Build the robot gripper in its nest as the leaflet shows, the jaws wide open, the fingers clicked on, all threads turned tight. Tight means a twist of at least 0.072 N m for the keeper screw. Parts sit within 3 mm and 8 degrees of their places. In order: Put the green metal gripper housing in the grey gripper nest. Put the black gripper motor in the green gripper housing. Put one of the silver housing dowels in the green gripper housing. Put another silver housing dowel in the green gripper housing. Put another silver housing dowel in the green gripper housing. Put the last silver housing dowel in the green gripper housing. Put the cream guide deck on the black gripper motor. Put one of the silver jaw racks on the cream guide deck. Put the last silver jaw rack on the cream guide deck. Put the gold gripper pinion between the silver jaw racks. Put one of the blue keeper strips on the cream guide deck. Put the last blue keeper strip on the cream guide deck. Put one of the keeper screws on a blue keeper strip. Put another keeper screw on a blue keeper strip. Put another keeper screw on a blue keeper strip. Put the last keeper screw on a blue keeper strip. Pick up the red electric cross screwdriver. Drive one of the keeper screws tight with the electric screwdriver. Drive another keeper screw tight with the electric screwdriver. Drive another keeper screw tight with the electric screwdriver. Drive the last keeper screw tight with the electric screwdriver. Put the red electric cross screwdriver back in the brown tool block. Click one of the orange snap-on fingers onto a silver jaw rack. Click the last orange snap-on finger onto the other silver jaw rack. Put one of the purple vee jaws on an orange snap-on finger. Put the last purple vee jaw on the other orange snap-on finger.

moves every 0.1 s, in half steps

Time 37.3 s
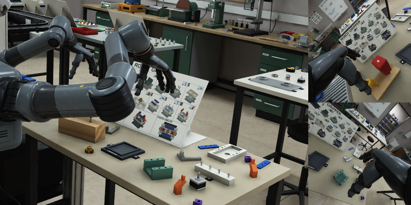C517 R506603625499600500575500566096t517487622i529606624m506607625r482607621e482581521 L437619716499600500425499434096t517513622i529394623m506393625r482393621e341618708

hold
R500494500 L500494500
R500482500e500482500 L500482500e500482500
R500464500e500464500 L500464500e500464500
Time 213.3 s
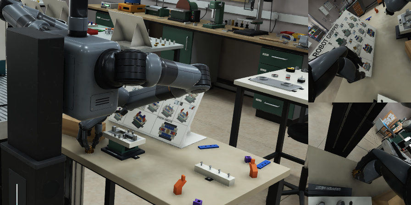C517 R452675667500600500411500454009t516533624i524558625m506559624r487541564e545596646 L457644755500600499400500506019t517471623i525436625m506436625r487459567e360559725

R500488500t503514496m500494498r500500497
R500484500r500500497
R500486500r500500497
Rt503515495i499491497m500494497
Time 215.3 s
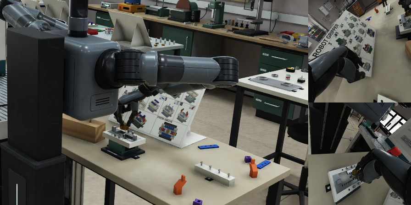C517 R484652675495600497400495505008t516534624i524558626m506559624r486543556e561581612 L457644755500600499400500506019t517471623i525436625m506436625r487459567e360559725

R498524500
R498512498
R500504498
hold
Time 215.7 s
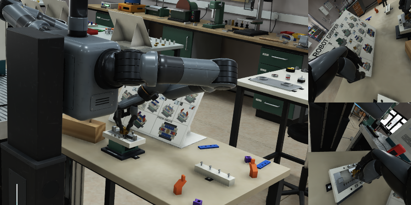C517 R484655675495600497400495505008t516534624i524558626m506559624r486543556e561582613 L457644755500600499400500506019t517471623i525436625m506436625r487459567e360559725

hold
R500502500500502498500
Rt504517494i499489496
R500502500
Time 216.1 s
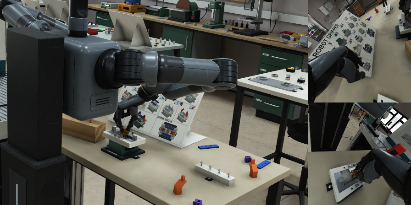C517 R484656675496600497400496506008t516534624i524558626m506559624r486543556e561582613 L457644755500600499400500506019t517471623i525436625m506436625r487459567e360559725

R500504500
R500506500
R500504500
R500504500
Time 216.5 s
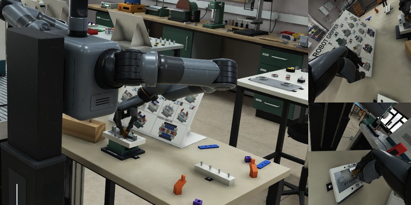C517 R484657675496600497400496506008t517534624i524558626m506559624r486543556e561583613 L457644755500600499400500506019t517471623i525436625m506436625r487459567e360559725

R500504500
hold
hold
hold
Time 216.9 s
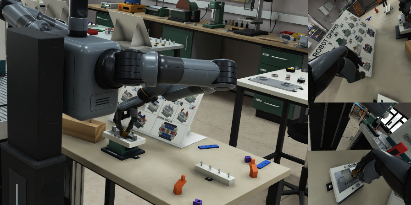C517 R484657675496600497400496506008t517534624i524558626m506559624r486543556e561583613 L457644755500600499400500506019t517471623i525436625m506436625r487459567e360559725

R500504500
R500510500
R500514500
R502518500
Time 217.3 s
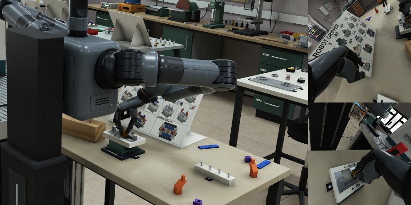C517 R484658675496600497400496506008t517534624i524558625m506558624r486543556e561583614 L457644755500600499400500506019t517471623i525436625m506436625r487459567e360559725

R502520500
R502522500t501517494
hold
R502524500
hold
R502524500500500498500
hold
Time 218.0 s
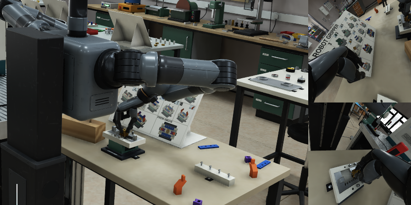C517 R483658675496600498400496506008t517534623i524557625m506558624r486543556e561583614 L457644755500600499400500506019t517471623i525436625m506436625r487459567e360559725

R504524499500500500500
R504524499
hold
R504520499
R504516499
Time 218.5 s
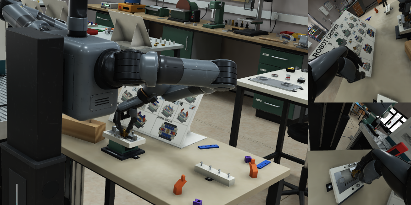C517 R483658675496600498400496507008t517534623i524557625m506558624r486543556e561583613 L457644755500600499400500506019t517471623i525436625m506436625r487459567e360559725

R502512500
R502506500
R502502500
R502498500500498500500
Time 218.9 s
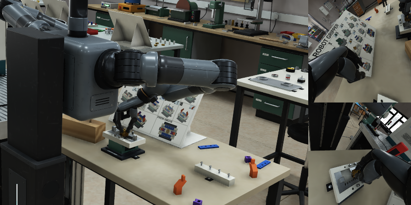C517 R484658675496600498400496506008t516534623i524557625m506558624r486543556e561583613 L457644755500600499400500506019t517471623i525436625m506436625r487459567e360559725

R502498500500490500500
R502498500500484500500
hold
hold
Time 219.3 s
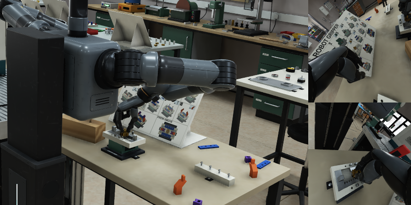C517 R484658675496600497400496499008t515534623i524557625m506559624r486543556e561584615 L457644755500600499400500506019t517471623i525436625m506436625r487459567e360559725

hold
R500500500500506500500
R500500500500512500500t504517495
R500500500500510500500
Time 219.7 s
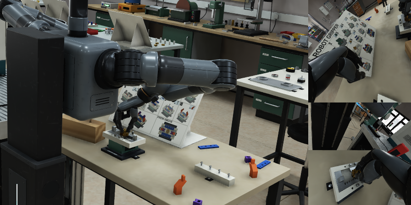C517 R484658675496600497400496504008t516534623i524557625m506559624r486543556e561583614 L457644755500600499400500506019t517471623i525436625m506436625r487459567e360559725

hold
R500500500
hold
hold
R500500500500498500500
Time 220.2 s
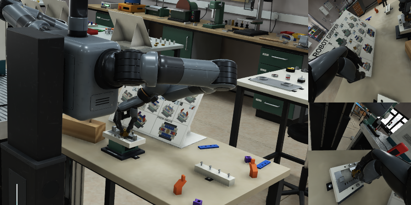C517 R484658675496600497400496505008t516534624i524558625m506558624r486543556e561583613 L457644755500600499400500506019t517471623i525436625m506436625r487459567e360559725

hold
R500502500500498500500
hold
R500504500
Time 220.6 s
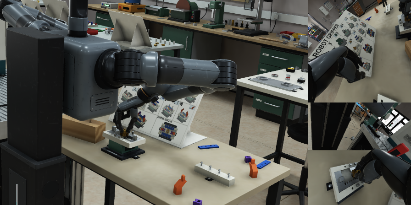C517 R484658675496600497400496503008t516534624i524558625m506558624r486543556e561583614 L457644755500600499400500506019t517471623i525436625m506436625r487459567e360559725

hold
R500504500
hold
hold
R500504500500496500500
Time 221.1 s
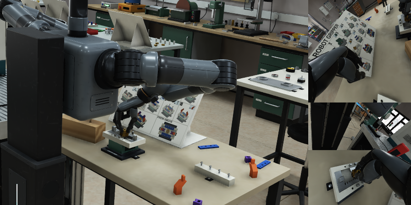C517 R484658675496600498400496503008t516534624i524558625m506558624r486543556e561583614 L457644755500600499400500506019t517471623i525436625m506436625r487459567e360559725

R500504500500494500500
R500504500500494500500
R500504500500494500500
R500504500500492500500
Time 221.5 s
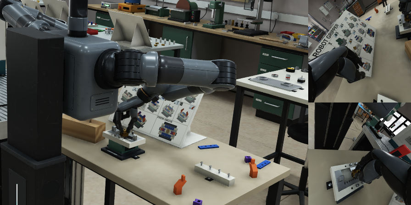C517 R484658675496600498400496499008t517534624i524558625m506558624r486543556e561584615 L457644755500600499400500506019t517471623i525436625m506436625r487459567e360559725

R500504500500492500500
hold
hold
R502502502
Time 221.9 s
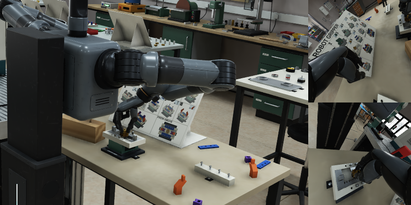C517 R484658675497600498400497496008t517534624i524558625m506558624r486543556e560584616 L457644755500600499400500506019t517471623i525436625m506436625r487459567e360559725

R502502502500504500500
R502502502500506500500
R502502502500506500500
R500502500500508500500
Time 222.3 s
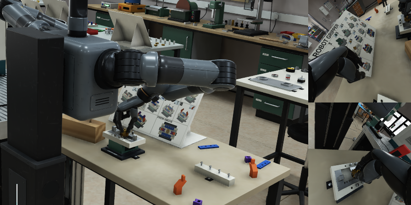C517 R484658675497600498400497500008t517534624i524558625m506558624r486543556e561584615 L457644755500600499400500506019t517471623i525436625m506436625r487459567e360559725

R500502500500508500500
R502502500500506500500
R502502500500506500500
R500502500500506500500
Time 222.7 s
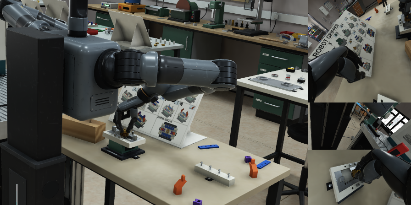C517 R484658675496600498400497505008t516534624i524558625m506558624r486543556e561583614 L457644755500600499400500506019t517471623i525436625m506436625r487459567e360559725

R500502502500506500500
R502502502500506500500
R502502500500506500500
hold
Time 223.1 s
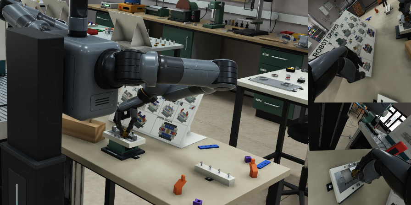C517 R484658675496600498400497509008t516534624i524558625m506558624r486543556e561583613 L457644755500600499400500506019t517471623i525436625m506436625r487459567e360559725

R500502500500502500500
hold
hold
R502502500500498500500
R504502499500496500500
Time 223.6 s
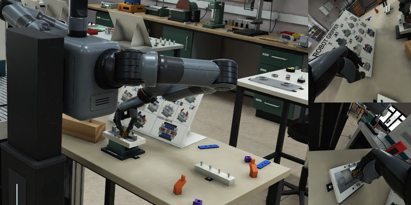C517 R484658675496600498400497509008t516534624i524558625m506559624r486543556e561583612 L457644755500600499400500506019t517471623i525436625m506436625r487459567e360559725

R502502500500494500500
R502502500500492500500
R502502500500490500500
R502502502500492500500
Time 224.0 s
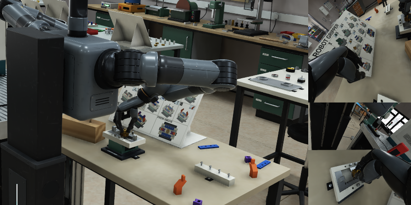C517 R484658675496600498400496504008t517534624i524558625m506559624r486543556e561583613 L457644755500600499400500506019t517471623i525436625m506436625r487459567e360559725

R502502502498492500500
R502502500500492500500
R502502500500492500500
R502502500500494500500
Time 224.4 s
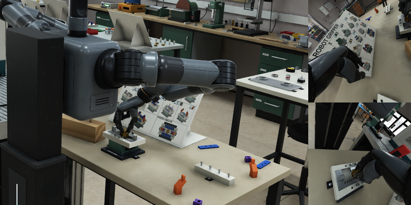C517 R484658675496600497400496498008t517534624i524558625m506559624r486543556e561584615 L457644755500600499400500506019t517471623i525436625m506436625r487459567e360559725

R502502502500494500500
R502502502500492500500
R502502500500492500500
R502502500500494500500
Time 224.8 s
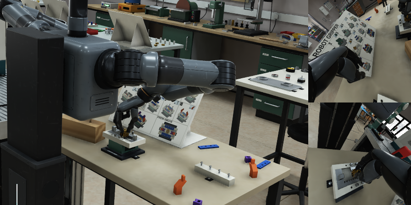C517 R484658675496600497400496493008t517534624i524558625m506559624r486543556e560584616 L457644755500600499400500506019t517471623i525436625m506436625r487459567e360559725

R502502502500496500500
hold
hold
R500502500500504498500
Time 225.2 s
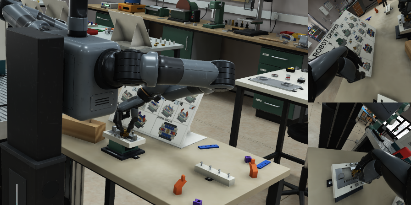C517 R484658675496600497400496492008t517534624i524558625m506559624r486543556e560585616 L457644755500600499400500506019t517471623i525436625m506436625r487459567e360559725

R498502500500508498500
R498502500500510500500
R500502500500512500500
R500502500500512500500
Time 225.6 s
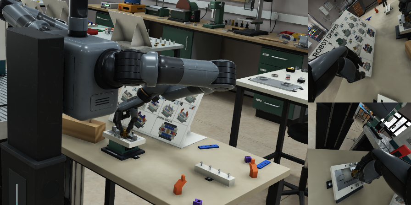C517 R484658675497600497400496498008t517534624i524558625m506559624r486543556e561584615 L457644755500600499400500506019t517471623i525436625m506436625r487459567e360559725

R500502500500510500500
R500502500500510502500
R500502500500510502500
R500502500500510500500
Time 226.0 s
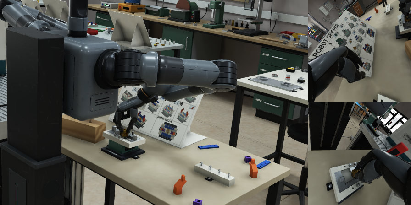C517 R484658675496600498400496506008t517534624i524558625m506559624r486543556e561584613 L457644755500600499400500506019t517471623i525436625m506436625r487459567e360559725

R500502500500508500500
R500502500500508500500e501490496
R500502500500510500500
R500502500498510500500
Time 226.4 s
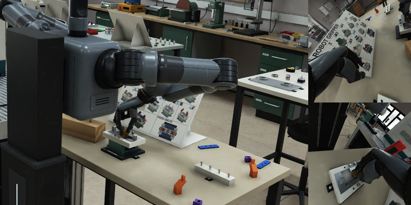C517 R484658675496600498401496513008t516534624i524558625m506559624r486543556e561582612 L457644755500600499400500506019t517471623i525436625m506436625r487459567e360559725

R500502500500510500500
R500502500500510500500
R500502500500508500500
hold
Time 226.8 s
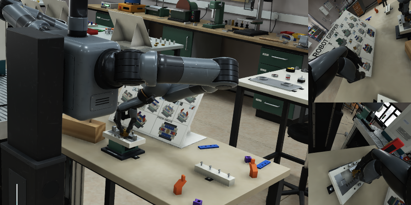C517 R484658675496600498402497519008t516534624i524558625m506559624r486543556e561581611 L457644755500600499400500506019t517471623i525436625m506436625r487459567e360559725

R500502500500502500500
hold
hold
R500500500
Rt505517494m500493496
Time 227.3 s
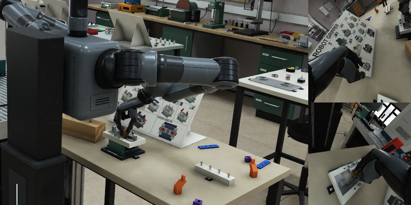C517 R484658674496600498402497521008t516534624i524558625m506559624r486543556e561581610 L457644755500600499400500506019t517471623i525436625m506436625r487459567e360559725

R498498500500494500500
R498498500500486500500
R498498500500484500500
R498500500500486502500
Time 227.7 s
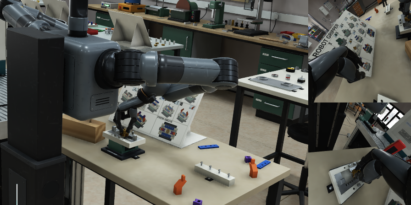C517 R484658674496600498401497513008t517534624i524558625m506558624r486543556e561582612 L457644755500600499400500506019t517471623i525436625m506436625r487459567e360559725

R500500500500490502500
R500500498500496500500
hold
hold
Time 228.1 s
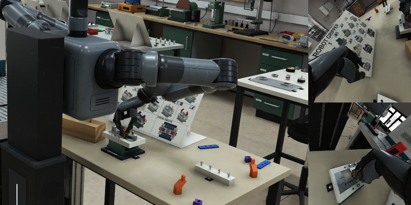C517 R484658674496600498400496509008t518534624i524558625m506558624r486543556e561582613 L457644755500600499400500506019t517471623i525436625m506436625r487459567e360559725

R500500500500494500500
R500500500500490500500
R500500500500492500500
R500502500500494500500
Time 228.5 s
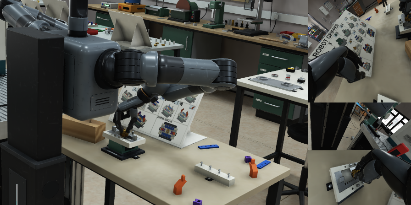C517 R484658675496600498400496504008t518534624i524558625m506558624r486543556e561583614 L457644755500600499400500506019t517471623i525436625m506436625r487459567e360559725

R500502500500496500500
R500502500500496500500t502517495m500494498
R500502500500494500500
R500502500500494500500
